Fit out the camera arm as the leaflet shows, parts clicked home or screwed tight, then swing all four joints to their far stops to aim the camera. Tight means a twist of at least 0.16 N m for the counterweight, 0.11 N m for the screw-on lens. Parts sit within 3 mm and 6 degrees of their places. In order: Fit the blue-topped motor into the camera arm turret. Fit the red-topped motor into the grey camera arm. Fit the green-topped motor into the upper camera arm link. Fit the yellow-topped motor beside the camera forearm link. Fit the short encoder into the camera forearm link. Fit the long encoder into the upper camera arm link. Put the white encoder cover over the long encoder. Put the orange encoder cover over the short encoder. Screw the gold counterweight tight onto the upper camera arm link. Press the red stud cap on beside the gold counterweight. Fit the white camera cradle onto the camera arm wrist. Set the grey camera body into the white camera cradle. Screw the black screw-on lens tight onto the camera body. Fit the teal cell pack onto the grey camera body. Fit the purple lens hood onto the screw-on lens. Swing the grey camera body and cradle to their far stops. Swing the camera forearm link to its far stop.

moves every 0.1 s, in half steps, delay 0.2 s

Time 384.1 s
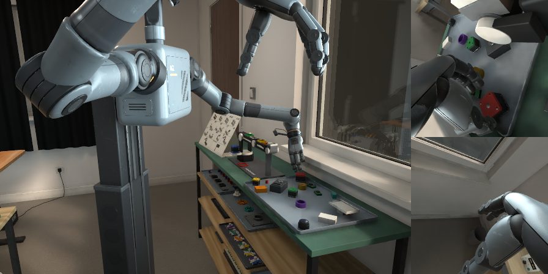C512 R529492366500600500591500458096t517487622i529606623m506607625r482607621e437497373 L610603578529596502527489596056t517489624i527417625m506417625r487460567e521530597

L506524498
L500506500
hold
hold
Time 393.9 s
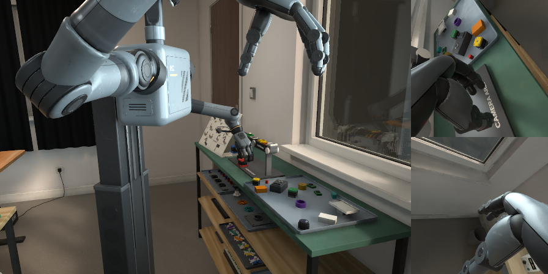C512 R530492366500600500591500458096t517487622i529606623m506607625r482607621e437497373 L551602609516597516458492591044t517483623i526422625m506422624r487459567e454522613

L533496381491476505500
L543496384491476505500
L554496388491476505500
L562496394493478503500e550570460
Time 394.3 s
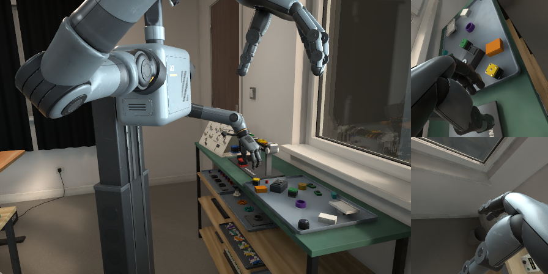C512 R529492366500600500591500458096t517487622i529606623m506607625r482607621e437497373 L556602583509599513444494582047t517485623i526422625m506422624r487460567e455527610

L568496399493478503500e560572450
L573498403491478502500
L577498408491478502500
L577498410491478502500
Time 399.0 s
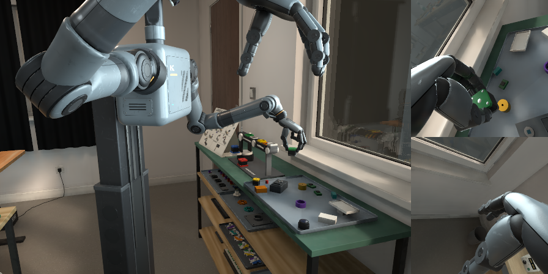C512 R530492366500600500591500458096t517487622i529606623m506607625r482607621e437497373 L596574558501600500409501542027t517475623i525431625m506432624r487459557e491550592

L494486627500474500500
L481486627502474499500
L469486625503472500500
L459486622503472500500
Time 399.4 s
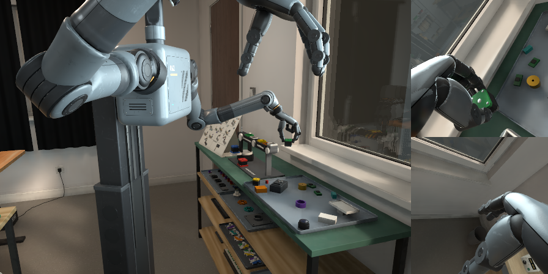C512 R530492366500600500591500458096t517487622i529606623m506607625r482607621e437497373 L598571586500600499403500525027t517475623i525431625m506432624r486458556e488547597

L450486620500474500500
L442486616500474500500e459496507
L436486612503474500500
L432488608503474500500
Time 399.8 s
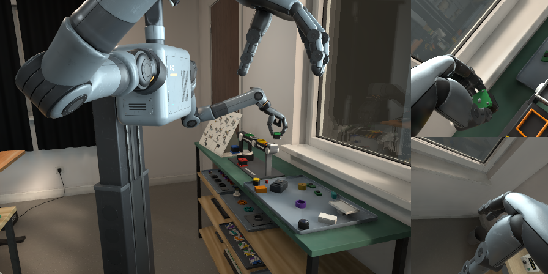C512 R530492366500600500591500458096t517487622i529606623m506607625r482607621e437497373 L590568612500600499400500505027t517475623i525431625m506432624r486458556e480544601

L427488604501476502500
L426488600500476500500
L437488584500480500500
L452494564501484502500
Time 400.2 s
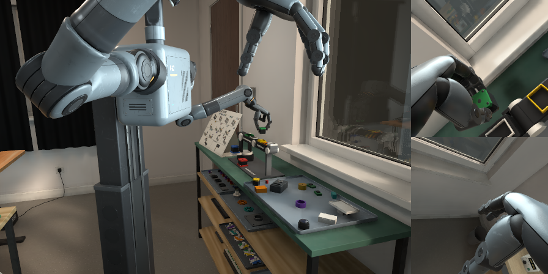C512 R530492366500600500591500458096t517487622i529606623m506607625r482607621e437497373 L575566636500600500401500486027t517475623i525431625m506432624r486458556e471543602

L472508538501490502500
L488520517
L497516502
hold
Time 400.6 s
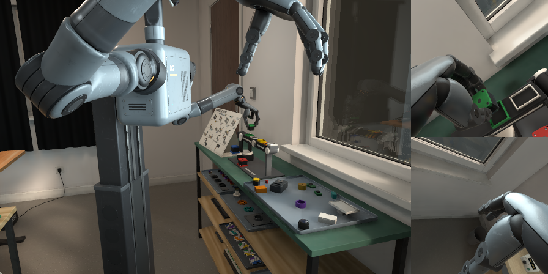C512 R530492367500600500591500458096t517487622i529606623m506607625r482607621e437497373 L564565650500600500403500474027t517475623i525432625m506432624r486458556e466541602

L500500500
hold
L499500498
L493504495
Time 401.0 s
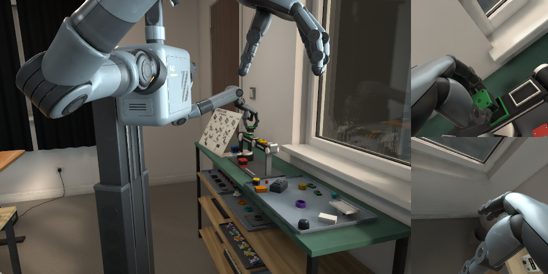C512 R530492366500600500591500458096t517487622i529606623m506607625r482607621e437497373 L564568651500600500403500474027t517475623i525432625m506432624r486458556e466542602

L489512493
L492516493
L498516497500502500500
L498516501
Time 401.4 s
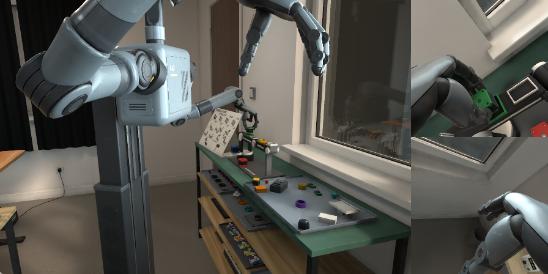C512 R530492366500600500591500458096t517487622i529606623m506607625r482607621e437497373 L563569650500600500403500474027t517475623i525432625m506432624r486458556e465542601

L500514500
hold
hold
hold
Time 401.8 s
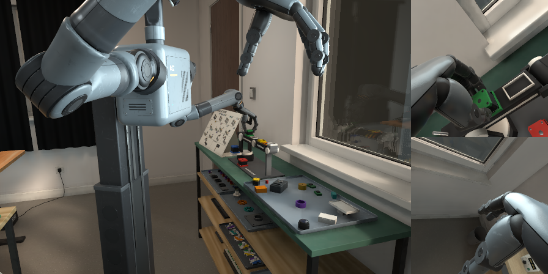C512 R530492366500600500591500458096t517487622i529606623m506607625r482607621e437497373 L563573650500600500403500475027t517475623i525432625m506432624r486458556e464543600

hold
L500510500
L498516501
L498524501
L500530500
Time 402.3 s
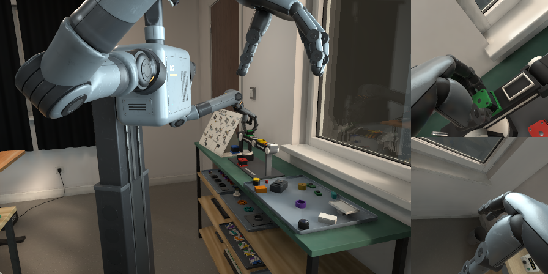C512 R529492366500600500591500458096t517487622i529606623m506607625r482607621e437497373 L563573650500600500403500475026t517475623i525432625m506432624r486458556e464543600

L498530501
L498526501
L498518501
L498506501
L498498501
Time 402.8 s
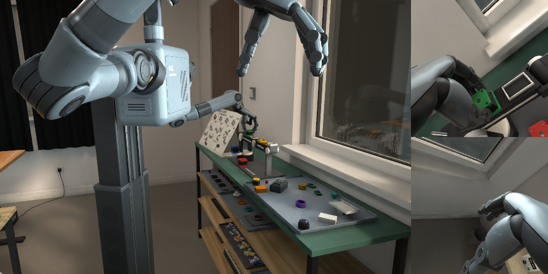C512 R529493366500600500591500458096t517487622i529606623m506607625r482607621e437497373 L563573650501600501403501475026t516475623i525432624m506432624r486458556e464543600

L500492500
L499492498
hold
hold
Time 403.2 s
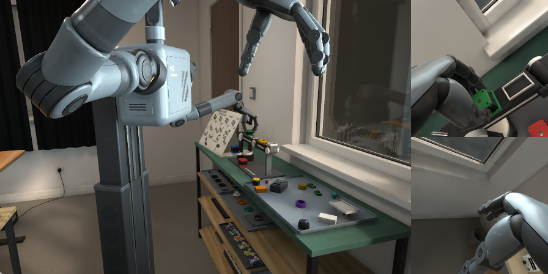C512 R530492367500600500591500458096t517487622i529606623m506607625r482607621e437497373 L563573650500600500403500475027t516475623i525432624m506432624r486458556e464543600

L499496498t502482495i499510498m500509497
L499500498t500501500i500501500m500501500
Li500499500m500499500
Lt500501500i500498500m500498500
Lt500501500i500498500
Lt500502500i500498500m500498500
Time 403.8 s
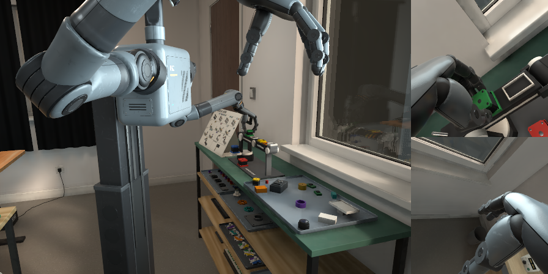C512 R530492366500600500591500458096t517487622i529606623m506607625r482607621e437497373 L563573650500600500403500475030t516477623i526430625m506430625r486458556e464543600

Lt500509500i501492500m500492500r500501504
Lt500509500i501491500m500490500r500502506
Li501494500m500493500r500502508
hold
L500496500t501497500i500503500m500504500r500500505
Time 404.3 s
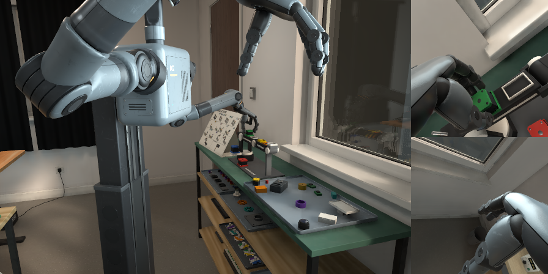C512 R530492366500600500591500458096t517487622i529606623m506607625r482607621e437497373 L562573650500600500403500475044t516483624i526423625m506423625r487459559e464543600

L500478500t501492499m500503499r500500502
L498460497t500497500m500502500r500500502
L489464480500504500500t500494499i500503499m500503499
L482480461498512501500t500502500i500501499m500501500
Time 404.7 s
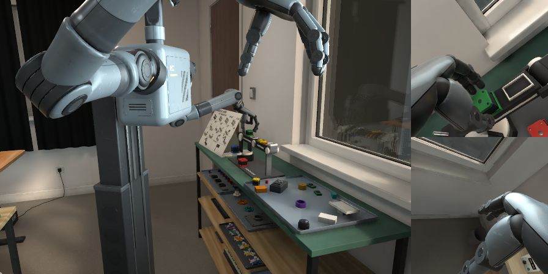C512 R530492366500600500591500458096t517487622i529606623m506607625r482607621e437497373 L563571650500600500403500475044t517483623i526423625m506423625r487460566e464543600

L468502434500518503500
L459518413500524503500t500503501
L452528398498528504500i500499501
L452528392498532504500
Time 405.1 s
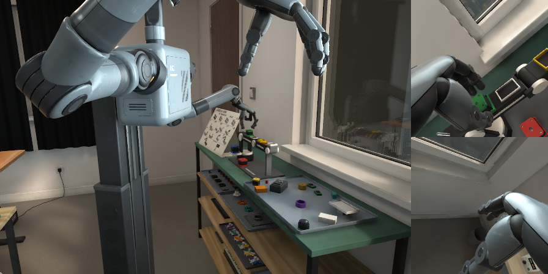C512 R530492367500600500591500458096t517487622i529606623m506607625r482607621e437497373 L559566641499600500402499482040t517481623i526425624m506424624r487460567e459542599

L459530387498534504500
L469532384499534506500
L483534383499536506500
L498536382498538507500
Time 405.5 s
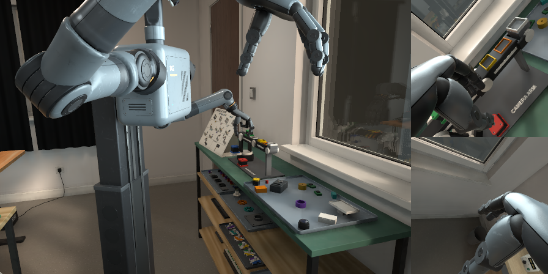C512 R529492366500600500591500458096t517487622i529606623m506607625r482607621e437497373 L549572619497600501400497505043t517483624i526423625m506424624r487460567e445543590

L514540384498538507500
L530542387499538506500
L540550394500536503500e545524502
L543560404500530503500
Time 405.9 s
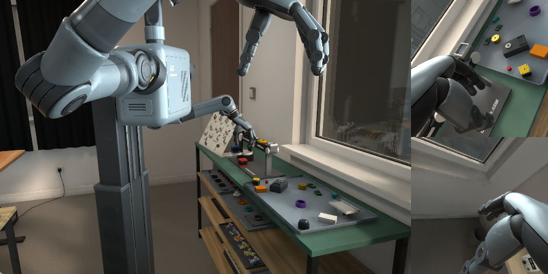C512 R529492366500600500591500458096t517487622i529606623m506607625r482607621e437497373 L547580594493600503405492531043t517483624i526424625m506424624r487460567e442543587

L542570421500522503500
L535574441501514502500
L523564461500508500500
L511546476
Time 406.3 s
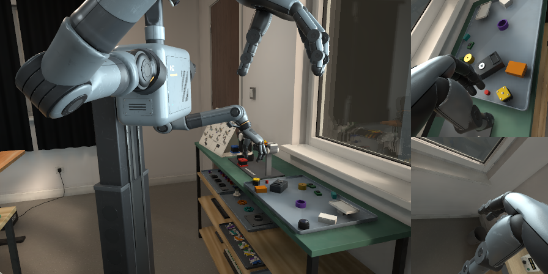C512 R530492366500600500591500458096t517487622i529606623m506607625r482607621e437497373 L556593573491599505415489552042t517483624i526424625m506424624r487460567e452549587

L504522489
L500506497
hold
hold
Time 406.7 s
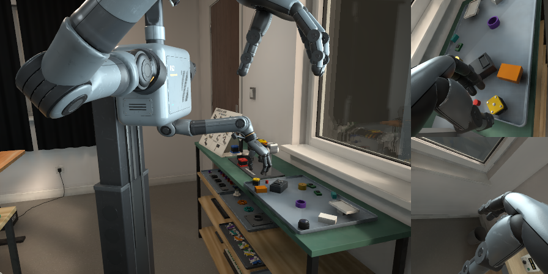C512 R530492366500600500591500458096t517487622i529606623m506607625r482607621e437497373 L560603567491599506417489555042t517483624i526424625m506424624r487460567e456552585

L496522498
L492542496
L492550496
L498546497
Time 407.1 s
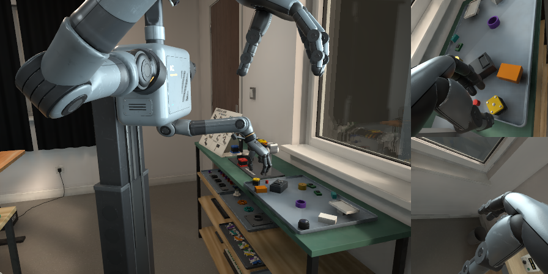C512 R530492366500600500591500458096t517487622i529606623m506607625r482607621e437497373 L559605567491599506417489555042t517483624i526424625m506424624r487460567e456552584

L500528500
hold
L500500500
hold
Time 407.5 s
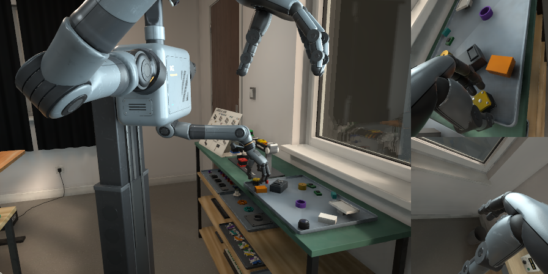C512 R530492366500600500591500458096t517487622i529606623m506607625r482607621e437497373 L558614566491599506417489555042t517483624i526424625m506424624r487460567e456552583

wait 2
Lt500494500i499506500m500505501
L500502500
Li499506500m500505500
Lt500495500i499507500m500506500
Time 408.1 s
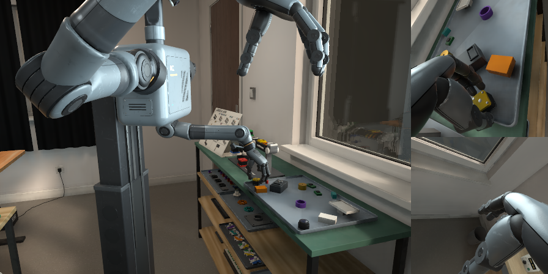C512 R530492366500600500591500458096t517487622i529606623m506607625r482607621e437497373 L558614566491599506417489554038t517481624i526426625m506426625r487460567e456552583

Lt500496500i499507500m500506500
Lt500495500i499507500m500506500
Lt500500499i500503499m500506499
Lt501487497i499508498m500506498r500500499
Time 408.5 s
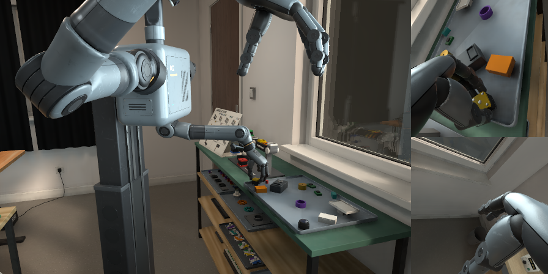C512 R530492366500600500591500458096t517487622i529606623m506607625r482607621e437497373 L558614566491599506417489554026t517476624i525433625m506433625r487460567e456552583

Lt503474492i499513496m500511495r500500497
L500496500t504463486i499518494m500515493
L500476500r500500497
L500448500t504465486i498519493m500516492r500500497e495498504
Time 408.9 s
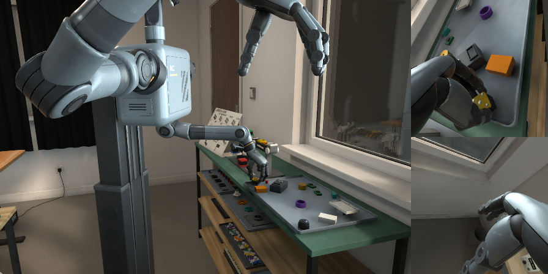C512 R530492366500600500591500458096t517487622i529606623m506607625r482607621e437497373 L558614566491599506417489554023t517474623i525435625m506435625r487460565e456552583

L503418500m500517492r500500497e498496507
L504394502500498500500r500500497
L511380504500496500500
L518380506500494500500r500500497
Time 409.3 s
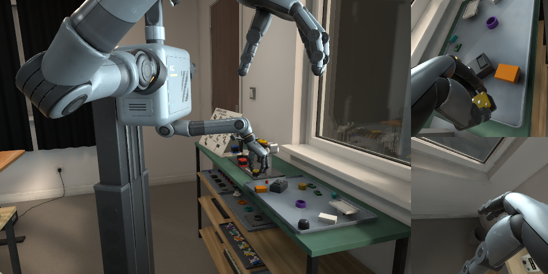C512 R530492366500600500591500458096t517487622i529606623m506607625r482607621e437497373 L559601566491599506417490554022t516473623i525435625m506435625r487460562e455552583

L531382513500490500500
L543390519498484501500
L564416526498478501500r500499498
L579444534501472502500
